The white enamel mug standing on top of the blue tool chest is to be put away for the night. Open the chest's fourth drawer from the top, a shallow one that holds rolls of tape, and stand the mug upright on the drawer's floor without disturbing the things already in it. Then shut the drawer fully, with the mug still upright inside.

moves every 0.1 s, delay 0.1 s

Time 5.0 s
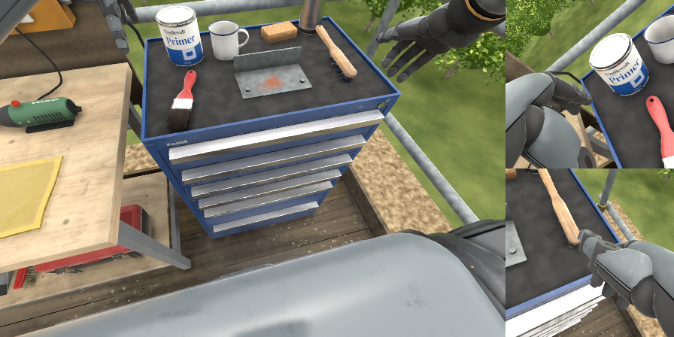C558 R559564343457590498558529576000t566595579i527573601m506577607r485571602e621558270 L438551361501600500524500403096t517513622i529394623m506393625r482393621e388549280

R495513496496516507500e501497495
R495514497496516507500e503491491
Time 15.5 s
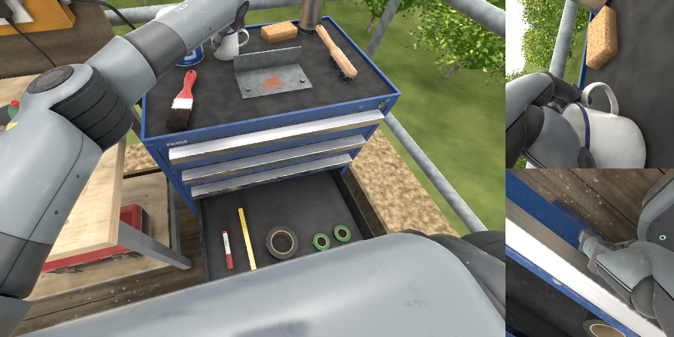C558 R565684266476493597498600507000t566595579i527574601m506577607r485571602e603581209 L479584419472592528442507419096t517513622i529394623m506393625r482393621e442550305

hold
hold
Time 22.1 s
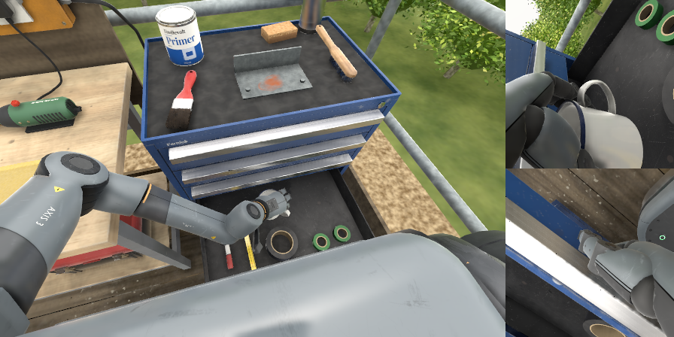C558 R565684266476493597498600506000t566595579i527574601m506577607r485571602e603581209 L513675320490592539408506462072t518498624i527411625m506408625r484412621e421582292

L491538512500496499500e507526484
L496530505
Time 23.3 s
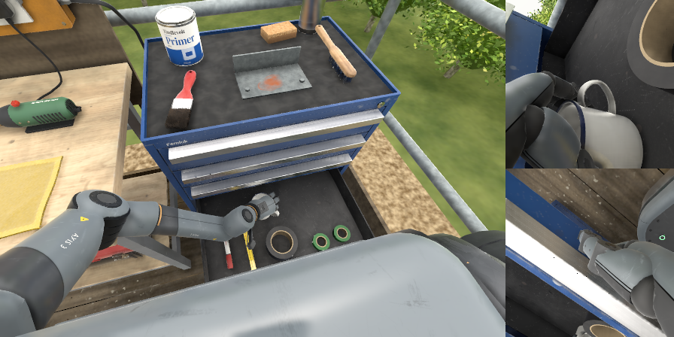C558 R565684266476493597498600506000t566595579i527573602m506577607r485571602e602581210 L508696327488591539410506458072t518498624i527411625m506408625r484412621e424597283

Ri500500499 Le503496505
Le505492509
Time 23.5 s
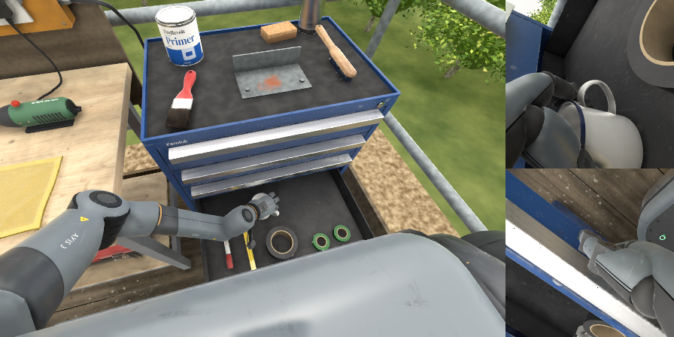C558 R565684266476493597498600506000t566595579i527573602m506577607r485571602e602581210 L507696327488591539410506458072t517498624i527411625m506408625r484412621e424596283

Le506490510
R500499499r500501500 L500499500
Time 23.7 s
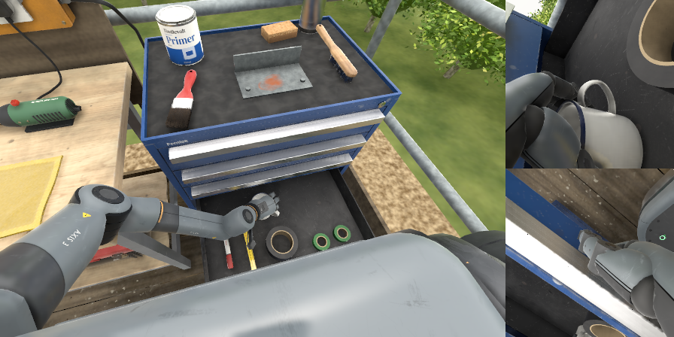C558 R565683266476494597498600506000t566595579i527574601m506577607r485571602e603580209 L508696327489591539410507458072t517498624i527411625m506408625r484412621e426595285

hold
hold
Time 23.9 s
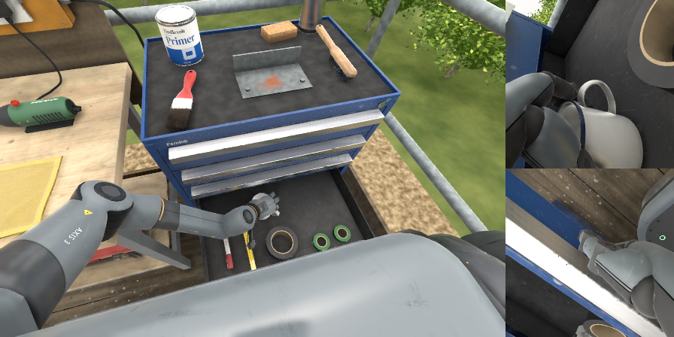C558 R565683266476493597498600506000t566595579i527574601m506577607r485572602e603580209 L508696327488591539410507458072t518498624i527411625m506408625r484412621e426594286

Rr500499500
Lt501464496i499519499m500511499r500505500
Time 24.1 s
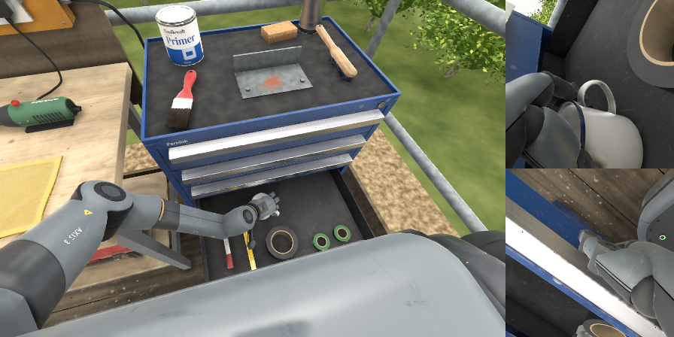C558 R565683266476493597498600506000t566595579i527574601m506577607r485572602e603580209 L508696327488591539410507458072t518498624i527411625m506408625r484412621e427594286

Lt500484500i500509500m500505500r500502500
Lt500501500i500499500m500499500r500499500
Rr500499500 L500499500
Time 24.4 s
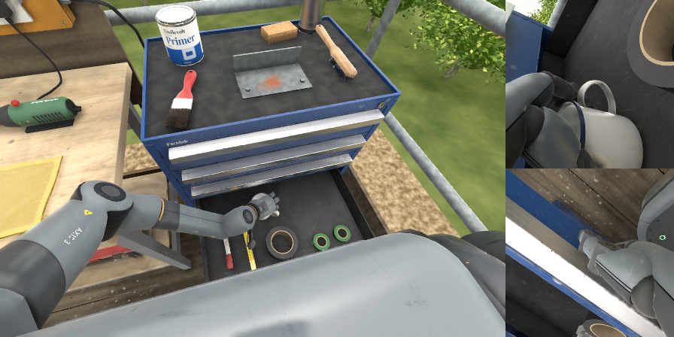C558 R565683266476493597498600506000t566595579i527574601m506577607r485572602e603580209 L508696327488591539410507458073t517498624i527411625m506407625r484412621e426594286

Lt500501500i500498500m500498500r500498500
Lt500501500i500498500m500498500r500497500
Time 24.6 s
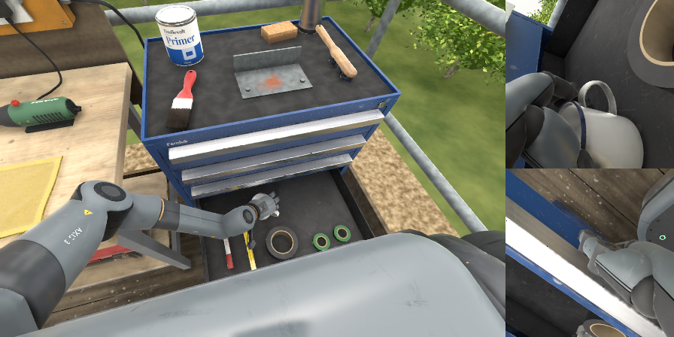C558 R565683266476493597498600506000t566595579i527574601m506577607r485572602e603580209 L508696327488591539410507458076t517501624i528410625m506406625r484411621e427593286

Lt500503500i500496500m500496500r500496500
Rr500498499 Lt500509499i501491501m500491500r499487500
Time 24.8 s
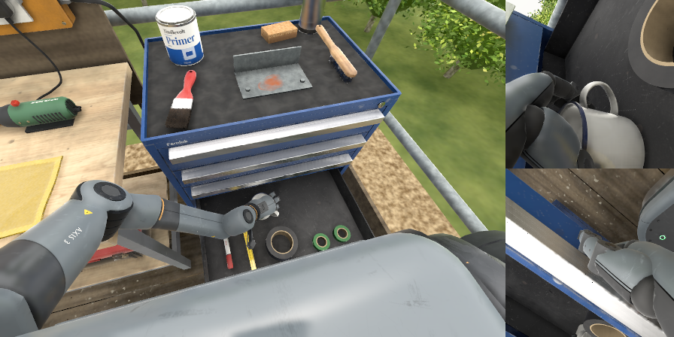C558 R565683266476493597498600506000t566595579i527574601m506577607r485572602e603580209 L508696327488591539410507458078t517501624i528408625m506405625r484409621e426593286

Lt500511498i501489500m500489500r499484500
Li501492499
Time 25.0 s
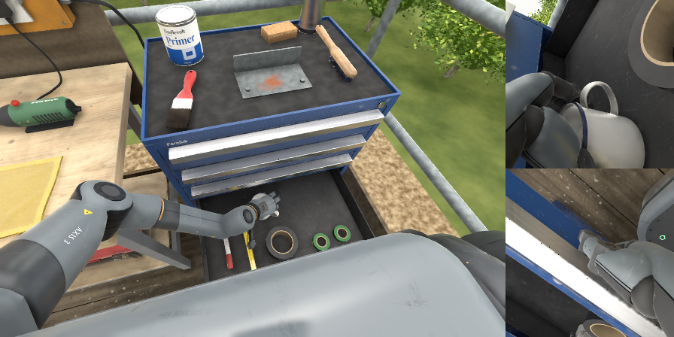C558 R565683266476493597498600506000t566595579i527574601m506577607r485571602e603580209 L508696327488591539410507458090t517507623i528401626m506399625r483402621e426593286

Li501494498
hold
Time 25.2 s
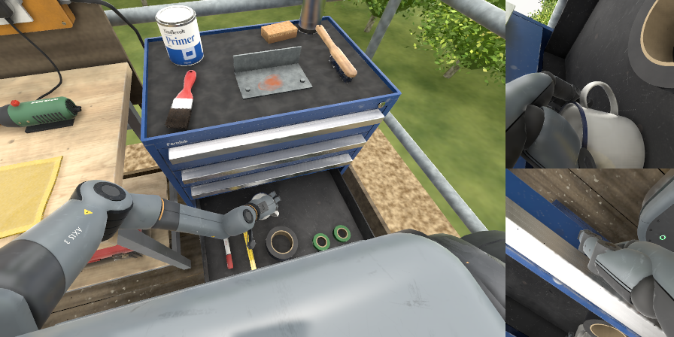C558 R565683266476493597498600507000t566595579i527574601m506577607r485571602e603580209 L508696327488591539410507458096t517512622i529397624m506394625r482394621e426593286

Rr500499500 Li500498499m500499500
hold
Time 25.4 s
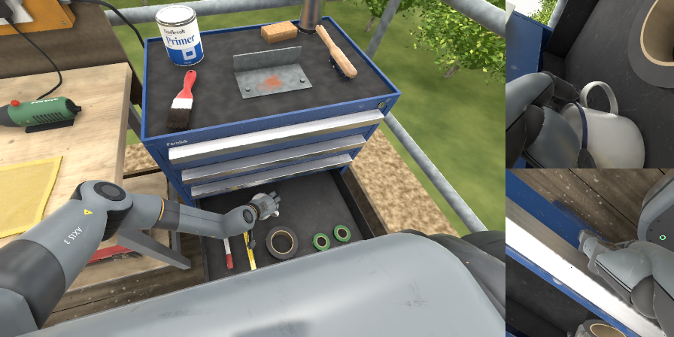C558 R565683266476493597498600507000t566595579i527574601m506577607r485571602e603580209 L508696327488591539410507458096t517513622i529394624m506394625r482393621e426593286

hold
hold
